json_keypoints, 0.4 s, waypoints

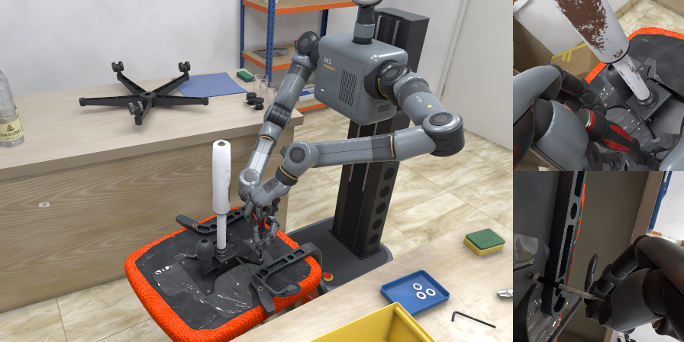R 564 219 697, 68 52 -51, -61 79 0, 0, tips 17 42 123, 24 52 125, 6 48 125, -13 49 121. L 568 232 829, -7 -7 -100, -99 12 6, 43, tips 17 -17 123, 26 -77 124, 6 -77 124, -13 -41 66. Camera 1092 1025 1584, -45 -71 -54, -86 51 3
{"right": {"points": [482.4, 156.1, 757.8, 570.4, 211.0, 696.6, 558.2, 226.9, 696.6], "thumb": [17.0, 42.3, 123.2], "index": [23.9, 52.5, 125.2], "middle": [5.6, 48.1, 124.8], "ring": [-12.8, 49.5, 120.5]}, "left": {"points": [576.0, 239.9, 948.3, 536.4, 235.7, 830.7, 599.3, 228.1, 826.9], "thumb": [16.9, -17.0, 123.3], "index": [26.3, -76.8, 124.2], "middle": [5.6, -77.2, 124.1], "ring": [-13.1, -40.6, 66.3]}}

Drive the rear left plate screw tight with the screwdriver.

{"right": {"points": [482.6, 155.5, 757.8, 570.6, 210.4, 696.6, 558.5, 226.3, 696.7], "thumb": [18.0, 48.6, 121.1], "index": [24.0, 47.7, 123.4], "middle": [5.6, 45.3, 123.5], "ring": [-12.8, 51.1, 120.3]}, "left": {"points": [577.6, 238.7, 949.6, 550.4, 211.7, 832.8, 588.7, 248.1, 827.6], "thumb": [16.9, -22.8, 123.3], "index": [26.1, -71.2, 124.2], "middle": [5.6, -71.5, 124.1], "ring": [-13.3, -40.6, 66.4]}}
